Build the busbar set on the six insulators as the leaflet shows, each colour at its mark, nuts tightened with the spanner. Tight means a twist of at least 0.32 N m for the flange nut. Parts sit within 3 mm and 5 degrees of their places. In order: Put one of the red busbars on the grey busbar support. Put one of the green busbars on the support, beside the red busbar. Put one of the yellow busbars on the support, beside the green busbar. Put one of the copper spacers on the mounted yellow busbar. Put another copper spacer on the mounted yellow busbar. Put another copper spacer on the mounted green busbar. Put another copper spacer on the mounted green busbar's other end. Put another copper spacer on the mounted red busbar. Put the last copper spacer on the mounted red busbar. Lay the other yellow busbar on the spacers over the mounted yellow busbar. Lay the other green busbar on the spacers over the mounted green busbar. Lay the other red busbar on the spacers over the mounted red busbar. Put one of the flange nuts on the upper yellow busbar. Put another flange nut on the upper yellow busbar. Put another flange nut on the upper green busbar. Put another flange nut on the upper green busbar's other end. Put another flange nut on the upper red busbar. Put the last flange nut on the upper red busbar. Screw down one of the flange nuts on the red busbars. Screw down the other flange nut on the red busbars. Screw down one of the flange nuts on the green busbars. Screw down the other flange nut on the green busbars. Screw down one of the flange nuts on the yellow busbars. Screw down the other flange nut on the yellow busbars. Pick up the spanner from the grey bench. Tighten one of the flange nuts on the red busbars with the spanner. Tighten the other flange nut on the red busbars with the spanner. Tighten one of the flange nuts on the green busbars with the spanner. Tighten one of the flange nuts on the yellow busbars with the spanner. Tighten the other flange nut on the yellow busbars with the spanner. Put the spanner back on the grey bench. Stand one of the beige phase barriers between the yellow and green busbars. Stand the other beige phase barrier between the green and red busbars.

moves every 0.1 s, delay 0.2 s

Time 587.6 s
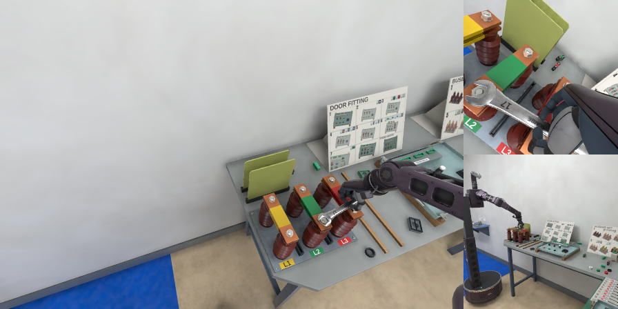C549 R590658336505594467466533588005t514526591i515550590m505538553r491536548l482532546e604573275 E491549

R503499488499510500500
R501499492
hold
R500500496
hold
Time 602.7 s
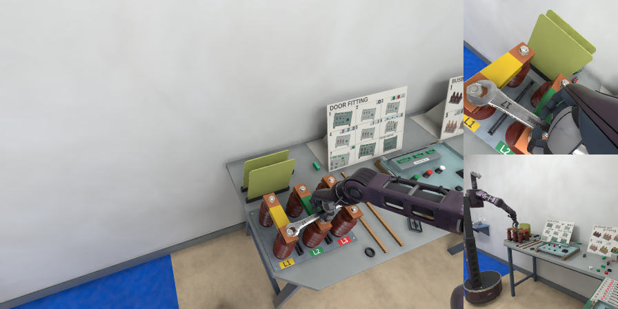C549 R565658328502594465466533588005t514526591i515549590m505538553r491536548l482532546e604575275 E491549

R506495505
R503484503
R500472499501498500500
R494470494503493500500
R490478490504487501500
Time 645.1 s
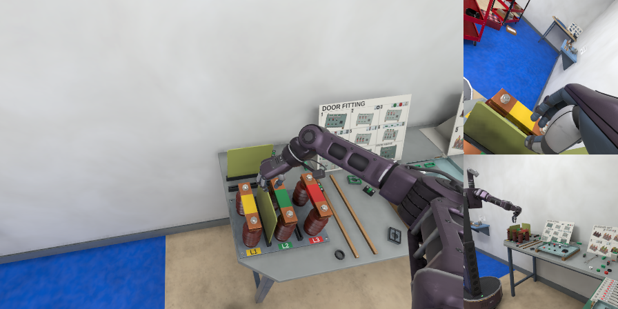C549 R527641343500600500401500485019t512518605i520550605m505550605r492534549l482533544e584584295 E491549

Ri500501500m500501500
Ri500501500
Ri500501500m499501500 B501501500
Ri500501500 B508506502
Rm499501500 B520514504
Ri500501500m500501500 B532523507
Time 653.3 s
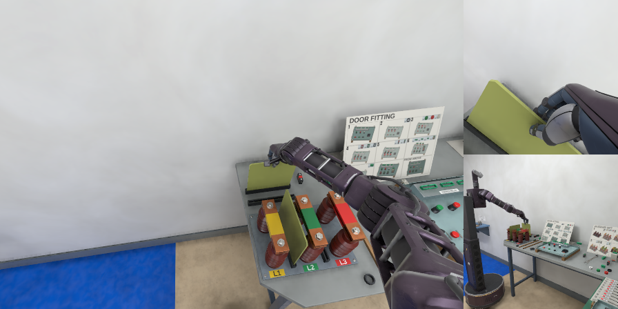C549 R537658378500600502484498599000t513534604i520545605m505545604r492533552l482533547e571594297 E491549

hold
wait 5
R499493499
R499486499
R499482499
R499480499
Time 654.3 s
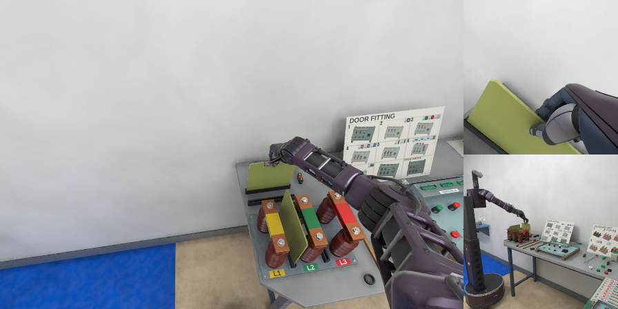C549 R537656378500600502484498599000t513534604i519545606m506545605r492533552l482533547e572593297 E491549

R499477499e509489502
R499473499e511487502
R499471498e511487502
R499471498e509488501
R499480499
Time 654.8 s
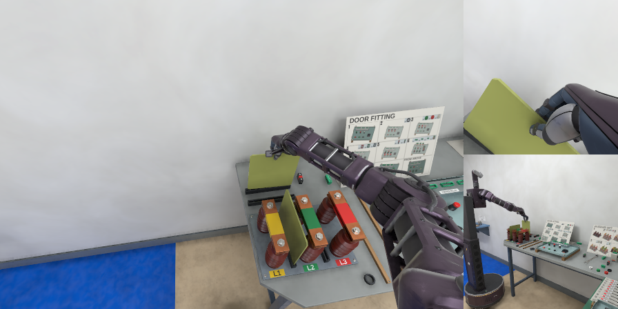C549 R537645378500600502484498599000t513534604i519545606m506545605r492533552l482533547e577588298 E491549

hold
hold
hold
hold
R499485498
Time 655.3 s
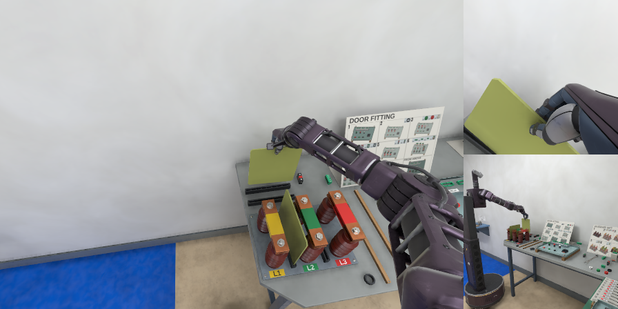C549 R537640378500600502484498599000t513534604i519545606m506545605r492533552l482533547e578586298 E491549

R499471498
R500457499
R499452499
R499449498
R499448498
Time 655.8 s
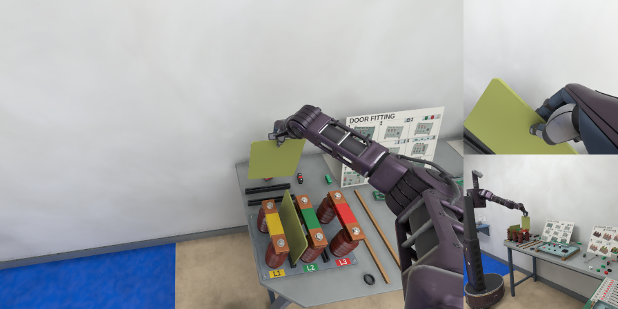C549 R537627378500600502484498599000t513534604i519545606m506545605r492533552l482533547e581581299 E491549

R500448499
R499450499e504477506
R499458499
R499469498
R499483498
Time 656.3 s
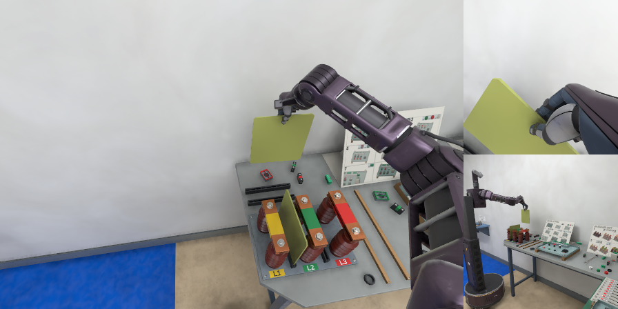C549 R537603378500600502484498599000t513534604i519545606m506545605r492533552l482533547e583571301 E491549

R499492498
hold
hold
hold
hold
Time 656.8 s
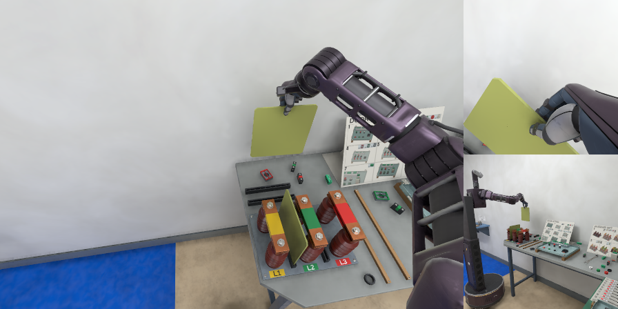C549 R537598378500600502484498599000t513534604i519545606m506545605r492533552l482533547e583569302 E491549

hold
R498499498
hold
hold
hold
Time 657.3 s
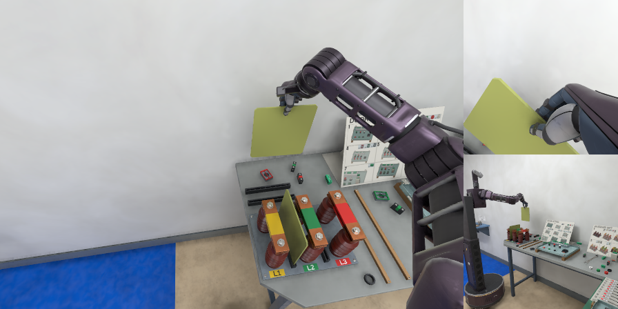C549 R537599378500600502484498599000t513534604i519545606m506545605r492533552l482533547e583569302 E491549

B499498502
B495491507
B489481514
B484471521
B479463527
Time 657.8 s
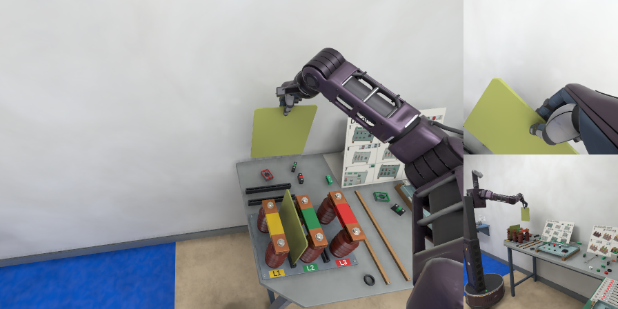C549 R538599377500600502484498599000t513534604i519545606m506545605r492533552l482533547e584569301 E491549

B475455533
B472448538
B470444541
B468442543
B468442543
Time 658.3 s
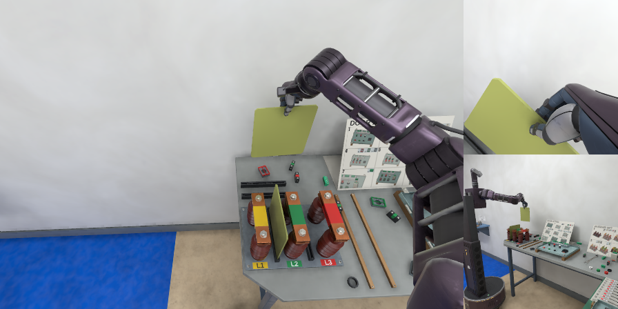C549 R537599378500600502484498599000t513534604i519545606m506545605r492533552l482533547e584569302 E491549

B470443541
B471445540
B474451536
B477458531
B481466525
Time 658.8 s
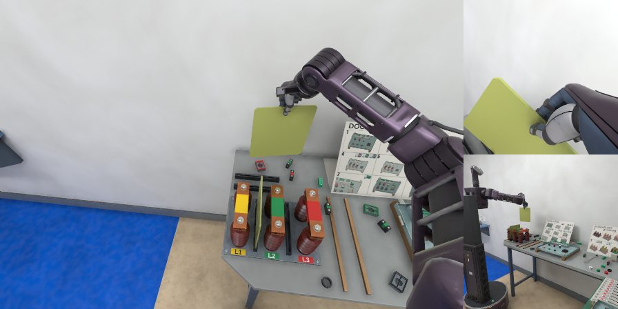C549 R537599378500600502484498599000t513534604i519545606m506545605r492533552l482533547e582569303 E491549

B485475519
B491484512
hold
hold
hold
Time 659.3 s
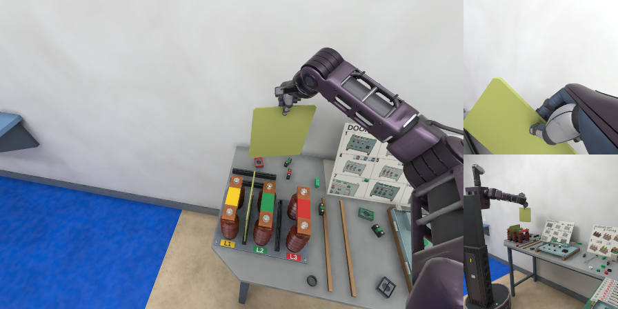C549 R536599378500600502484498599000t513534604i519545606m506545605r492533552l482533547e581569303 E491549

hold
hold
R502498496500499500500
R501498491500494500500
R499499486500488500500
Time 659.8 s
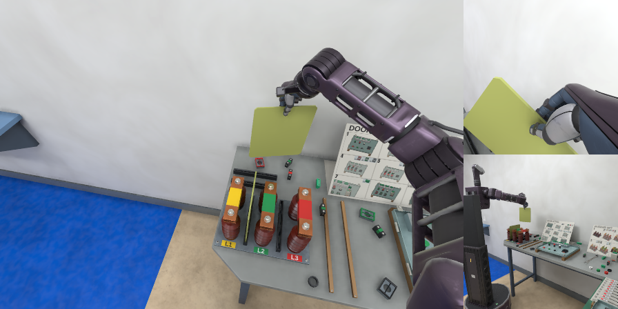C549 R537599377500600502484498599000t513534604i519545606m506545605r492533552l482533547e583569302 E491549

R500499480500483500500
R502499477500480500500
R503499476500479500500
R503499476500479500500
R502499476499479500500
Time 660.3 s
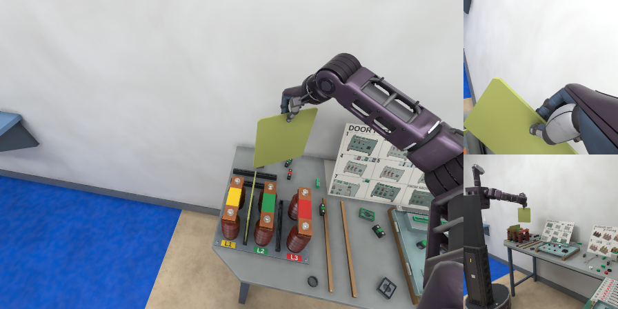C549 R538599369500600502457498590000t513534604i519545606m506545605r492533552l482533547e590569296 E491549

R501499476499479500500
R501499476499479500500
R502499476500479500500
R503499476500479500500
R502500476499479500500
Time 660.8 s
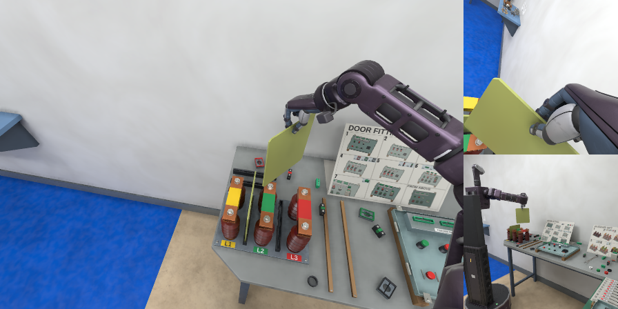C549 R540599358499600502428498569000t513534604i519545606m506545605r492533552l482533547e597568289 E491549

R502500477499479499500
R502499477500478499500
R502500476500478499500
R502502477499480500500
R502508480499483500500
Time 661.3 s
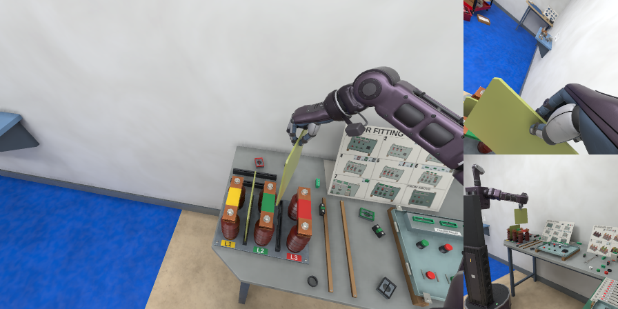C549 R541600346500600501407499538000t513534604i519545606m506545605r492533552l482533547e600567285 E491549

R501515483499485500500
R500524487500489500500
R500531492500493500500
R499539496e500509496
R499544498
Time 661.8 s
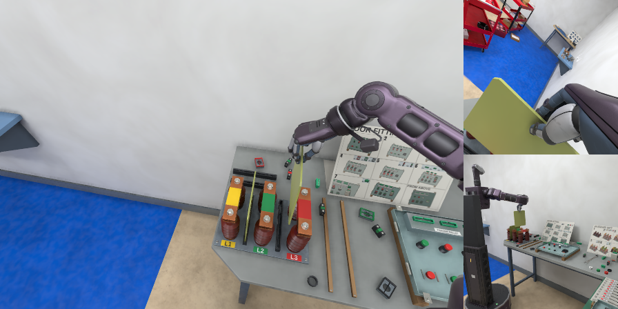C549 R542609339499600500401499516000t513534604i519545606m506545605r492533552l482533547e601570282 E491549

R499547498500499499500
R499548498
R499549499
R499547499
R498542499
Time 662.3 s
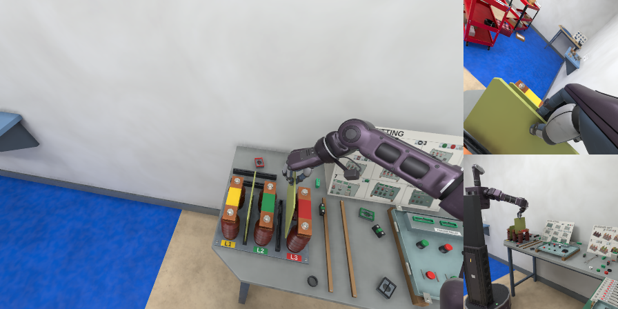C549 R543633339500600500401500514000t513534604i519545606m506545605r492533552l482533547e598578282 E491549

R498533499
R499519499
hold
hold
hold
